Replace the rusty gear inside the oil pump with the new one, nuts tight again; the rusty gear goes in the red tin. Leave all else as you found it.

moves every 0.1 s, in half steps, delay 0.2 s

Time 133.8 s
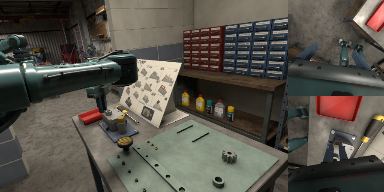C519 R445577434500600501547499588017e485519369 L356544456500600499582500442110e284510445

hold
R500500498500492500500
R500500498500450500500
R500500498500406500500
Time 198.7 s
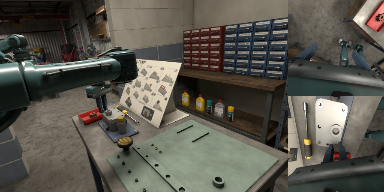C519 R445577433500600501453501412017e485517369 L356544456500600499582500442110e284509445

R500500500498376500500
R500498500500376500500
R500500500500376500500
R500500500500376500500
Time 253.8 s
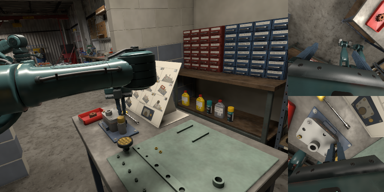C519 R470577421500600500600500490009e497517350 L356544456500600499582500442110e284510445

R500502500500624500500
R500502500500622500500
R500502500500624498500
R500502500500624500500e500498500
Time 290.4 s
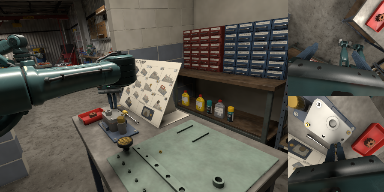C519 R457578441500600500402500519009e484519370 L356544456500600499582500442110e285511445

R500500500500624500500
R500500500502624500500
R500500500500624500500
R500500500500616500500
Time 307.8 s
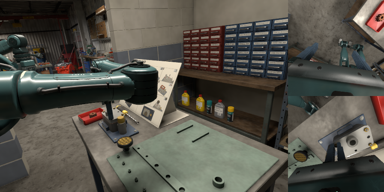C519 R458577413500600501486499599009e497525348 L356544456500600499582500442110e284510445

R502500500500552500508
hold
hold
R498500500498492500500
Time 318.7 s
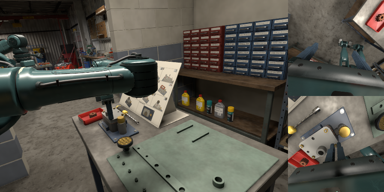C519 R458577413500600500514500401009e497521348 L356544456500600499582500442110e284510445

R500500500500624498500
R500500500500624498500
R500500500502624500500
R500500500502622500500
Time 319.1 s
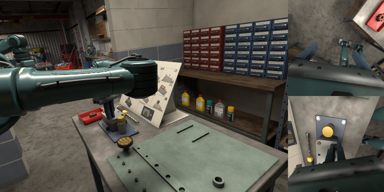C519 R458577413500600500431500428009e497522348 L356544456500600499582500442110e284510445

R500500500500624500500
R500500500500624500500e498500504
R500500500500624500500
R500500500500624500500
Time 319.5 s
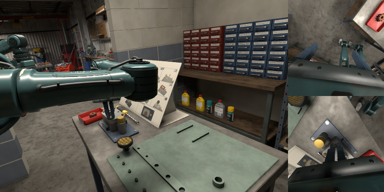C519 R458577413500600501400500509009e497523348 L356544456500600499582500442110e284510445

R500500500500624500500
R500500500500624500500
R500500500500624500500
R500500500500620500500
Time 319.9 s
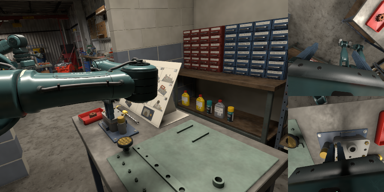C519 R458577413500600501444499583009e497524348 L356544456500600499582500442110e284510445

R500500500500608500500
R500500500500588500510
R500500500500552500508
hold
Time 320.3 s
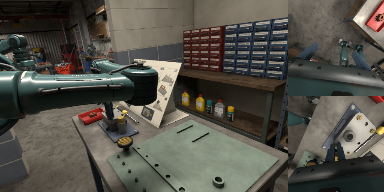C519 R458577413500600501523499597009e497526348 L356544456500600499582500442110e284510445

hold
R500500500500492500500
R500500500500450500500e502490500
R500500500500404500500
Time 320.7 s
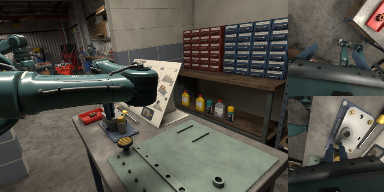C519 R458577413500600501537499593017e497527348 L356544456500600499582500442110e284510445

R500500500500380500500
R500500500500378500500
R500500500500376500500
R500500500500376500500
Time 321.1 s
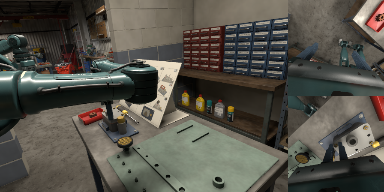C519 R458577413500600501470499596017e497525348 L356544456500600499582500442110e285510445

R500500500500376500500
R500500500500376500500e500488502
R500500500500376500500
R500498500500376500500
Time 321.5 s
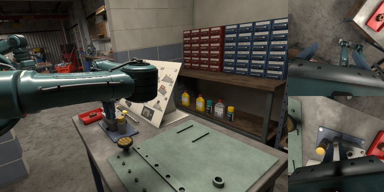C519 R458577413500600501407500536017e497524348 L356544456500600499582500442110e285510445

R500500500500376500500
R500500500500378500500
R500500500500376500500
R500500500500376500500
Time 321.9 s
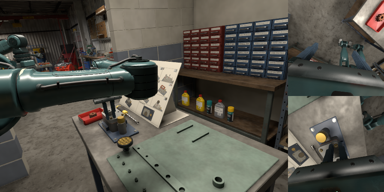C519 R458577413500600501414500450017e497522348 L356544456500600499582500442110e284510445

R500500500500376500500e500488502
R500500500500376500500
R500500500500376500500
R500500500500376500500
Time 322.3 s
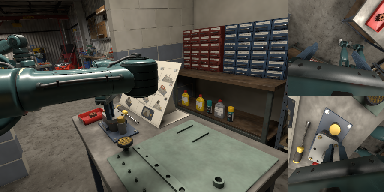C519 R458577413500600501485501401017e497521348 L356544456500600499582500442110e284510445

R500500500500376500500
R500500500500376500500
R500500500500376500500
R500500500500380498500
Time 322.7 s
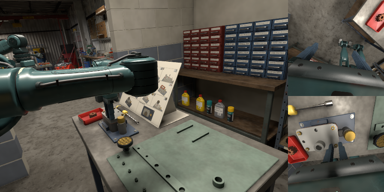C519 R458577413500600501568501427017e497520348 L356544456500600499582500442110e284510445

R500500500500394498500e500490502
R500500500498412500500
R500500500498448500500
hold
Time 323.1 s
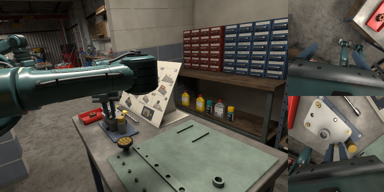C519 R458577413500600501600500499017e497519348 L356544456500600499582500442110e285510445

hold
R500498500500500500500
hold
hold
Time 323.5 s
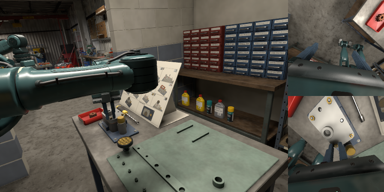C519 R458577413500600500599500514017e497519349 L356544456500600499582500442110e285510445

R500500500500500500483
hold
hold
hold
R500502500500508500500
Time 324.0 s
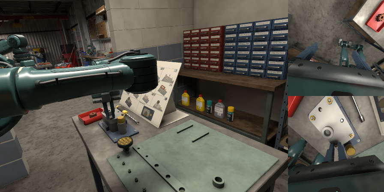C519 R458577413500600500599500515010e497519349 L356544456500600499582500442110e285510445

R500502500500550500500
R500502500500596500500
R500502500500618500500
R500502500502624500500
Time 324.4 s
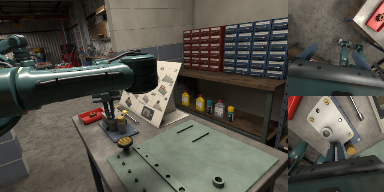C519 R458577413500600500600500501009e497519349 L356544456500600499582500442110e285510445

R500502500502624500500
R500502500500624500500
R500502500500624500500
R500502500500624500500e500498500
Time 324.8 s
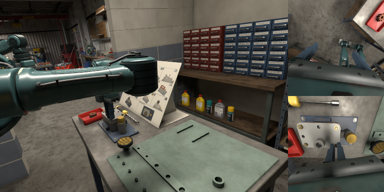C519 R458577413500600501564500424009e497520348 L356544456500600499582500442110e285510445

R500502500500624500500
R500502500500624500500
R500502500502622500500
R500502500502622500500
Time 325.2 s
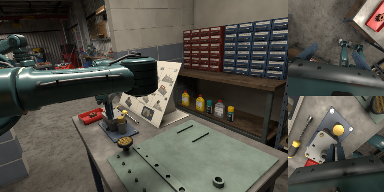C519 R458577413500600500480500402009e497520348 L356544456500600499582500442110e284510445

R500502500500624500500
R500502500500624500500
R500502500500624500500
R500502500500624500500
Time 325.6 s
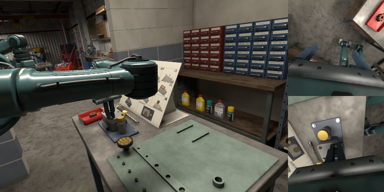C519 R458577413500600501411500454009e497522348 L356544456500600499582500442110e284510445

R500502500500624500500
R500502500500624500500e500502500
R500502500500624500500
R500502500500624500500
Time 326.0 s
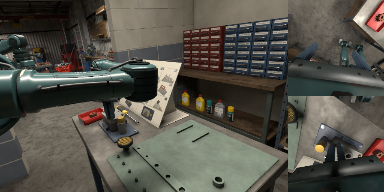C519 R458577413500600500409500541009e497524348 L356544456500600499582500442110e284510445

R500502500500624500500
R500502500500622500500
R500502500500610500500
R500502500500588500500
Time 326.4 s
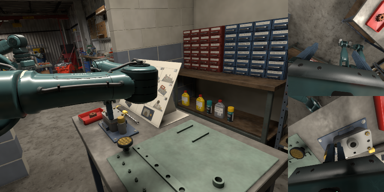C519 R458577413500600501474499597009e497525348 L356544456500600499582500442110e284510445

R500502500500554500500
hold
hold
hold
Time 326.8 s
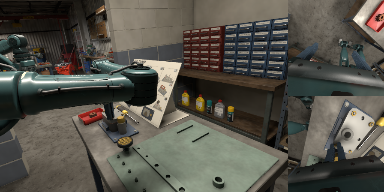C519 R458577413500600501535499594010e497526348 L356544456500600499582500442110e284510445

R500502500500500500510
R500502500500500500507
hold
hold
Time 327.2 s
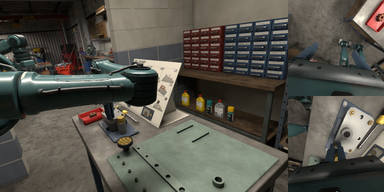C519 R458578413500600501537499593014e497526348 L356544456500600499582500442110e284510445

R500494500500492500500
R500488500500476500500
R502478498500452500500
R504468494500426500500
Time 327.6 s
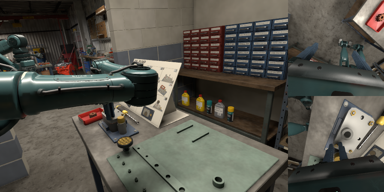C519 R458577413500600501533500594017e497526348 L356544456500600499582500442110e284510445

R510468482500406500540e512474480
R519480462500396500540
R529492443500390500540
R534500431500386500540
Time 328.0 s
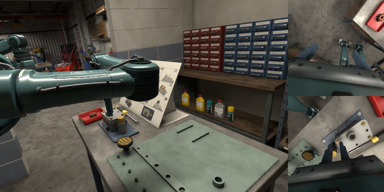C519 R460571411500600501477499597027e498523347 L356544456500600499582500442110e284510445

R536508425500384500536
R536512425498384500500
R536516427498386500500
R536518427500386500500
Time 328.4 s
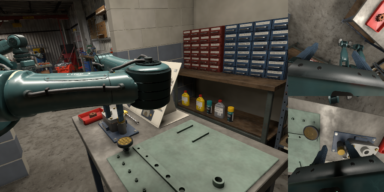C519 R467572396500600501413499550063e502522331 L356544456500600499582500442110e284510445

R534520431500392500500e500490412
R529522439500404500500
R523520455498428500500
R513518472498458500500
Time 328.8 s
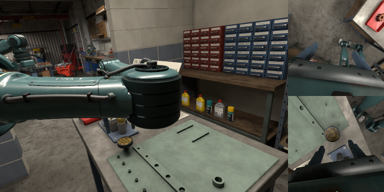C519 R475576381500600501404500473076e503521313 L356544456500600499582500442110e284510445

R506512488500480500500
hold
hold
hold
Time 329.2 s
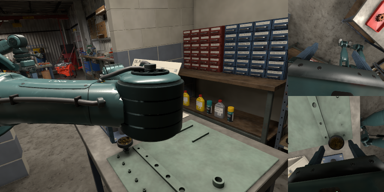C519 R477579376500600501415500447076e502521305 L356544456500600499582500442110e284510445

R500508500
R500516500
R500526500
R500530500
R498526500
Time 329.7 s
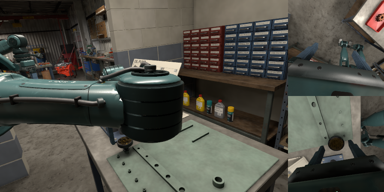C519 R477580376500600501415500447076e502521305 L356544456500600499582500442110e284510445

R500518500
R500510500
hold
hold
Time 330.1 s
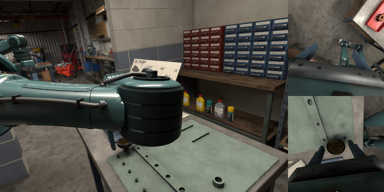C519 R477586376500600501415500447076e502523305 L356544456500600499582500442110e284510445

R500500500500500500460
R500500500500500500460
R500500500500500500460
R500500500500500500460
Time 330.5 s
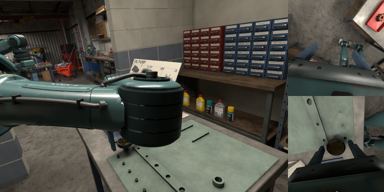C519 R477586376500600501415500447074e502523305 L356544456500600499582500442110e284510445

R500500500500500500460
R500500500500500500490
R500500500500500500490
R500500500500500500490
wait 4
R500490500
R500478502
